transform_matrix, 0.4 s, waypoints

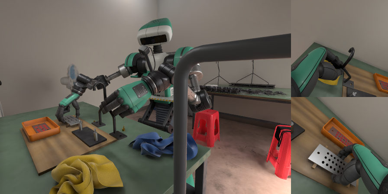R 608 -201 27, 1 -1 -100, 99 -12 1, 52, tips 15 13 124, 23 80 126, 6 80 125, -10 40 62, -21 39 56. L 688 219 170, 27 -81 -52, -95 -32 1, 0, tips 14 -41 124, 23 -48 125, 6 -48 125, -10 -43 56, -22 -42 51. Base. Camera 948 573 286, -77 -60 -21, -61 79 -4
right matrix: 0.123 0.992 0.012 0.608 0.992 -0.123 -0.011 -0.201 -0.009 0.013 -1.000 0.027; gripper: 0.052; thumb: 0.015 0.013 0.124; index: 0.023 0.080 0.126; middle: 0.006 0.080 0.125; ring: -0.010 0.040 0.062; little: -0.021 0.039 0.056
left matrix: 0.172 -0.948 0.268 0.688 -0.494 -0.319 -0.809 0.219 0.852 0.006 -0.523 0.170; gripper: 0.000; thumb: 0.014 -0.041 0.124; index: 0.023 -0.048 0.125; middle: 0.006 -0.048 0.125; ring: -0.010 -0.043 0.056; little: -0.022 -0.042 0.051
base: 0.000 0.000 0.000

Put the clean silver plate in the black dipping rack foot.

right matrix: 0.123 0.992 0.012 0.608 0.992 -0.123 -0.010 -0.201 -0.009 0.014 -1.000 0.035; gripper: 0.037; thumb: 0.016 0.023 0.124; index: 0.023 0.073 0.124; middle: 0.006 0.074 0.124; ring: -0.009 0.040 0.059; little: -0.021 0.040 0.052
left matrix: 0.171 -0.948 0.269 0.688 -0.494 -0.319 -0.809 0.219 0.852 0.006 -0.523 0.171; thumb: 0.016 -0.053 0.120; index: 0.021 -0.041 0.122; middle: 0.005 -0.042 0.122; ring: -0.011 -0.044 0.055; little: -0.021 -0.041 0.052
